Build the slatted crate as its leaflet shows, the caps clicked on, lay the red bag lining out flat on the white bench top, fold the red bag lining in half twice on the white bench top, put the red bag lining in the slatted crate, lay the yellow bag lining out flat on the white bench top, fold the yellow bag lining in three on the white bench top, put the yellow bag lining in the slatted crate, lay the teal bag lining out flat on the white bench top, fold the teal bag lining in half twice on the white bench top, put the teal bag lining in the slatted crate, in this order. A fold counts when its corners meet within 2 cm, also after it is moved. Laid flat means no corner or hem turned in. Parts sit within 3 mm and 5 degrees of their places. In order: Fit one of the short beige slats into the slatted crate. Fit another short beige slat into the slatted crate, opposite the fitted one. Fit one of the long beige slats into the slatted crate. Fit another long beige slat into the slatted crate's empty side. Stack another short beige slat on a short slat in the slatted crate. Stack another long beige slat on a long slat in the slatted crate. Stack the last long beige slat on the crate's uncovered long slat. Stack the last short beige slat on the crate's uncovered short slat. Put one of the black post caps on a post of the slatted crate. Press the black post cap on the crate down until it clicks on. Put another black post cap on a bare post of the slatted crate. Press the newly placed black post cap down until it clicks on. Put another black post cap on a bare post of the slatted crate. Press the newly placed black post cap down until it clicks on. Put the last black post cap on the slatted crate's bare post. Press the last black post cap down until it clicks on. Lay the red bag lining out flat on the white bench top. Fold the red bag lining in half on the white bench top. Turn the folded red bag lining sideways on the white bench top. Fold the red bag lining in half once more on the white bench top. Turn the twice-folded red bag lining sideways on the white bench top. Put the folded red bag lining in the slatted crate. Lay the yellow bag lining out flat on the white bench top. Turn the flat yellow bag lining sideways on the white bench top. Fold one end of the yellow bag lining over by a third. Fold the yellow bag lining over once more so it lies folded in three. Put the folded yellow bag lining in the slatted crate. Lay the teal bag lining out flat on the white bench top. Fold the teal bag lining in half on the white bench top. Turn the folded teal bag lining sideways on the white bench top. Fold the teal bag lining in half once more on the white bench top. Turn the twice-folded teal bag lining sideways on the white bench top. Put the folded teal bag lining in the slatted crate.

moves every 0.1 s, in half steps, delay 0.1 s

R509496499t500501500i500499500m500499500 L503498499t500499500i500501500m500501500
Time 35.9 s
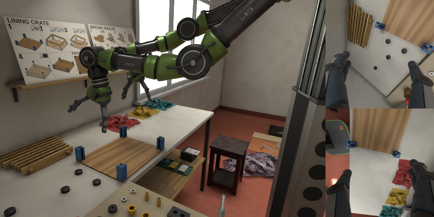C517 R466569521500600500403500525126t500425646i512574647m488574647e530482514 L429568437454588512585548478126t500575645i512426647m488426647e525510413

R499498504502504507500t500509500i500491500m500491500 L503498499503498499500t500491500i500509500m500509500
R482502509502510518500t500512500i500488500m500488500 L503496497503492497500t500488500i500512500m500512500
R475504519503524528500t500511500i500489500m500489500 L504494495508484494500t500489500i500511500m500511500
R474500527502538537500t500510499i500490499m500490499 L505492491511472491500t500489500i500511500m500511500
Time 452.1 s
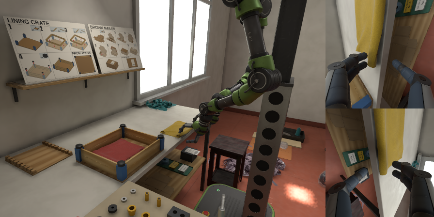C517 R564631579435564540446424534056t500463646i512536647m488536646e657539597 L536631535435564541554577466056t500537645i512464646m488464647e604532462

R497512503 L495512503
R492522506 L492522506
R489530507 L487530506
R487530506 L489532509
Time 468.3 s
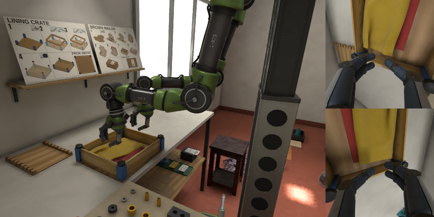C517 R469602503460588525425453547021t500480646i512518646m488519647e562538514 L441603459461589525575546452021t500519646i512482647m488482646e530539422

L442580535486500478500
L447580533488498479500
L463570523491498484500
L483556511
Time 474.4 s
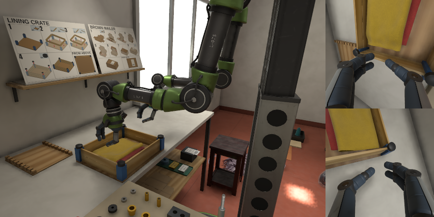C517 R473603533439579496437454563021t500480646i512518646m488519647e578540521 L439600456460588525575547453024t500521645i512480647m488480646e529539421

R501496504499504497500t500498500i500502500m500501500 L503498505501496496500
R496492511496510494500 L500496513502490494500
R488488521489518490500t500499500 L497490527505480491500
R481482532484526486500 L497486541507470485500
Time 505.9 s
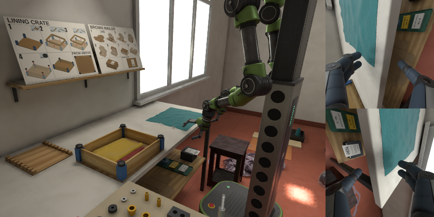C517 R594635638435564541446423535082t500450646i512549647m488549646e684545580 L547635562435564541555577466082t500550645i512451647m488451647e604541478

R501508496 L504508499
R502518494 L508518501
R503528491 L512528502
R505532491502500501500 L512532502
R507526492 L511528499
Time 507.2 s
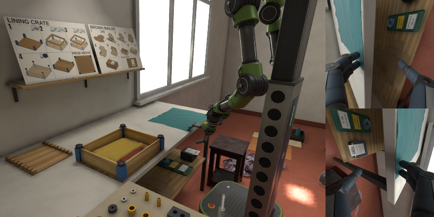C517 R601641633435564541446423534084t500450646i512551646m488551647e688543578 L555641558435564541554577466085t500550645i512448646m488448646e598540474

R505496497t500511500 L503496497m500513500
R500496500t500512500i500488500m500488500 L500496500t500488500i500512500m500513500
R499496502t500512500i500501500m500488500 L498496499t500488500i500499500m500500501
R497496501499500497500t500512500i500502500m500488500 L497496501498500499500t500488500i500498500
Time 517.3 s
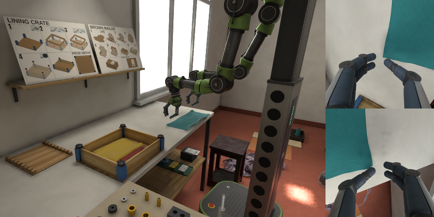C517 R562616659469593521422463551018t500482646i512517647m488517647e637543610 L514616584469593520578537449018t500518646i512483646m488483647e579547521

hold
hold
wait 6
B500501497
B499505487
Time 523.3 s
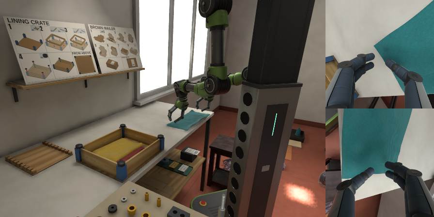C517 R579622644458590513414456526024t500479646i512520647m488520647e644542580 L521622579454588489586547520024t500521646i512480646m488480647e569547506

R501530498 L502532501
R501528498 L502528501
R501520498 L501520498
L501510498
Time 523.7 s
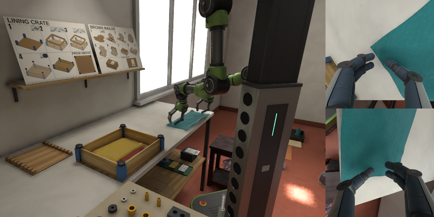C517 R579627644458590513414456526024t500479646i512520647m488520647e643541581 L521627580454588489586547520024t500521646i512480646m488480647e568547507

R503504499
hold
hold
hold
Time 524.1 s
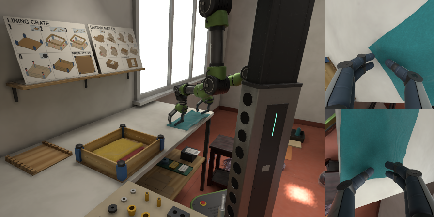C517 R579628644458590513414456526024t500479645i512520647m488520647e642541581 L521628580454588489586547520023t500521645i512480646m488480647e568547507

hold
R500500500 L503502499
R501502498
L501504498t500501500
R501502498
L501502498
hold
Lt500503501
Rt500498501
Lt500504501
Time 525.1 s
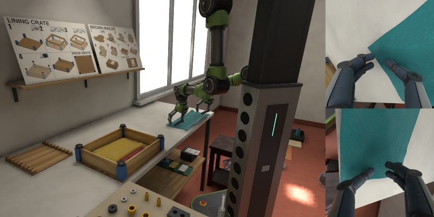C517 R579628644459590513414457526023t500480645i512520647m488520647e642541581 L521628580454588489586547520022t500520645i512480646m488480647e568547508

hold
Lt500504502
R501502498499502502500t500497501 L496502501500502500500t500505502
R499502497499504502500 L490502505501504498500
R496504492499508502500 L476502515501508498500
R492504485500514500500 L457504526500514500500
R491504478500520500500 L438504538500520500500t500505501
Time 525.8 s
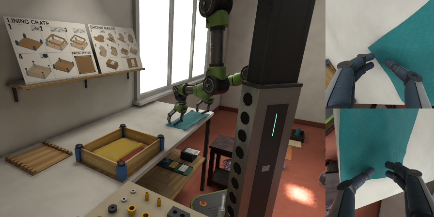C517 R579628643458590515415456530023t500480645i512520647m488520647e642541581 L518628582455589492587546516023t500520645i512480646m488480647e567547510

R488504473500526500500 L425504546500526500500t500506501
R485504470498528499500t500496501 L416504554500528500500t500506502
R482504464498530499500 L415502558499530502500
R481504462498530499500 L416504560499530502500t500506502
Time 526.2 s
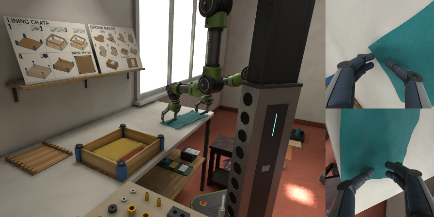C517 R577628640461590520420456540023t500480645i512520647m488520647e642542579 L508628589454589497589546505023t500520645i512480646m488480647e564548518

R478504459500532500500t500495501 L417504563499532502500
R476502458499532502500 L419504565500532500500
R474502453499534502500 L420504568500534500500t500506502
R472504446499536502500t500495501 L425504572500536500500
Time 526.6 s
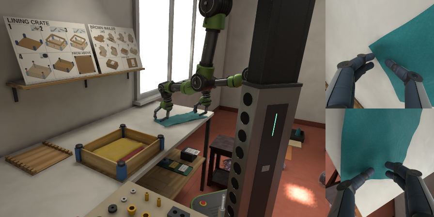C517 R573628634465590526428456554024t500479645i512520647m488520647e642542576 L495628600454589505588546489023t500521645i512480646m488480647e555548530

R470504439498538499500 L430504575501538503500t500506502
R467504430498540499500 L436504577501540503500
R465504423498542499500 L443504580502542501500
R466504414500544500500 L451504581500544500500
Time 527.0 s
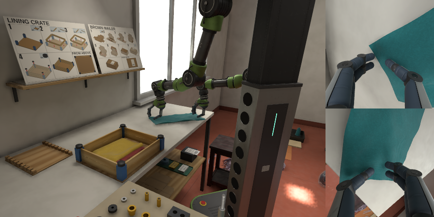C517 R568628625472590533441456568024t500479645i512520647m488520647e641543573 L483628612456589515584546471023t500521645i512480646m488480647e545545542

R464504407500546500500 L464504581500546500500
R463502403499546502500t500495502 L478504577499546502500t500506502
R465502399499546502500 L493504571500548500500
R463502399497546501500 L503506565502546501500
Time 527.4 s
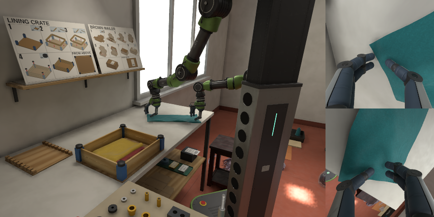C517 R561628609482590540463456582024t500479645i512520647m488520647e639543567 L478628627462589527572546449023t500521646i512480646m488480647e534537557

R463504399497546501500 L516506558502546501500
R459504404497544501500 L522506554502544501500
R457504409500540500500 L528506549500542500500t500507501
R462504426500534500500 L526504541500536500500
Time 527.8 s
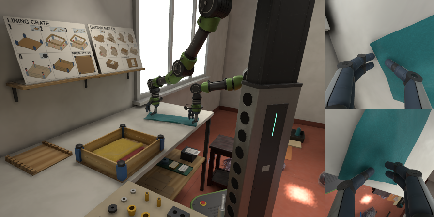C517 R555628595491590543482456588023t500480645i512520647m488520647e636543564 L480628635469588535559547434023t500520646i512480646m488480647e532534563

R471504442500526500500t500494502 L522504529500528500500
R483502463499518502500 L515504518500518500500t500507502
R493502478
Rt500493501
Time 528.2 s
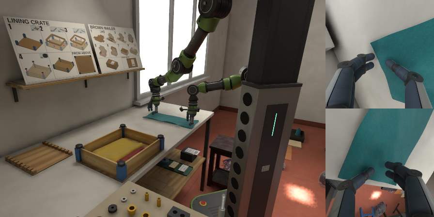C517 R550628586497590544495456590023t500480646i512520647m488520647e631541561 L483628640475589539549546426024t500521645i512480646m488480647e531530568

Rt500493501
hold
hold
R503496499 L505498497502500501500
R502486501 L505488497
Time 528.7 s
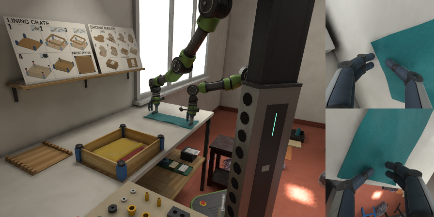C517 R550628586497590544496456590024t500479645i512520647m488520647e631541561 L483628641475589539548546426024t500522645i512480646m488480647e531530568

R504464501 L507466498
R508440503 L510442497
R521424505502496501500t500504499 L524422491502504501500t500498500
R543420510503492503500t500505499 L542416483504508501500t500495499
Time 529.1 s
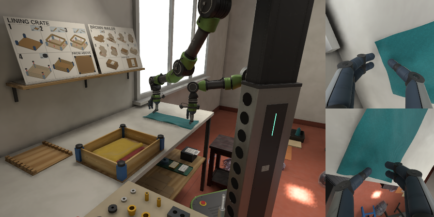C517 R550622586497590544496456590030t500473647i512520647m488520647e633542561 L483622641475588540548547426030t500527647i512480646m488480647e533533565

R569432519507484504500t500505499 L570430475504512499500t500494498
R596450528508480507500t500498500i500505500m500505500 L594450466506516500500t500501499i500495500m500495500
R619472534512474508500t500488500i500513500m500514500 L617472460509520499500t500511499i500487500m500487500
R636488540514470509500t500481500i500519500m500520500 L632486454511522499500t500519500i500480500m500481500
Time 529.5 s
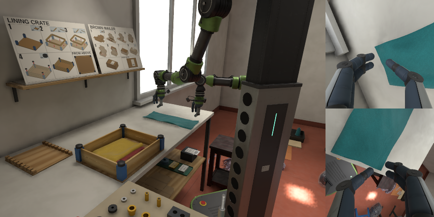C517 R561612590491588546489453588029t500476646i512522647m488522647e646546559 L495612637478587543543549424028t500524646i512479646m488478647e542540554

R645498541518470508500i500516500m500516500 L639494452513524500500m500484500
R646500541518470508500 L641498451513524500500
R646500541521470507500 L642500449513524500500
R646500543521470507500 L641500451513524500500
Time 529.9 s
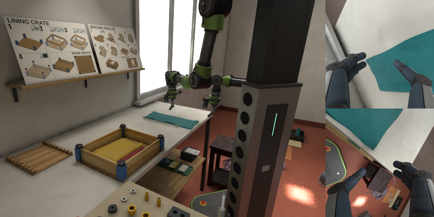C517 R584611597477583551477445580063t500459646i512539647m488539647e670548553 L517611629484584551533554422062t500541646i512461646m488461647e554547538

R646502543521470507500 L641500451512524502500
R646502543523470508500 L641500451514524503500
R646502543523472508500 L639500450514524503500
R643500540525474506500 L639500450515522501500
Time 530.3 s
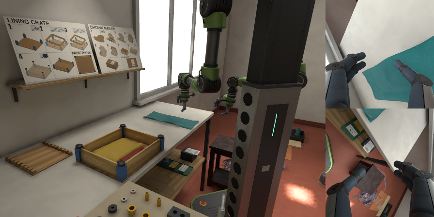C517 R608611605464576555467435569064t500459646i512540647m488540647e690544540 L541611622490580559522560423064t500541646i512460646m488460647e562548521

R631500536523476506500 L639500450514522503500
R616502531522480503500 L640500448516522503500
R591502525518484502500 L639500450516522503500
R568502519515490501500 L638500450516522503500
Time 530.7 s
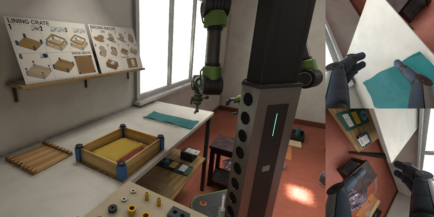C517 R630611611453567558461426554064t500459646i512540647m488540647e687537515 L567611613497574567510567426064t500541646i512460646m488460647e560546503

R540502514510494501500 L639502452516522503500
R521502507 L636502453516522503500
L624502458516520503500
L607502465514516503500
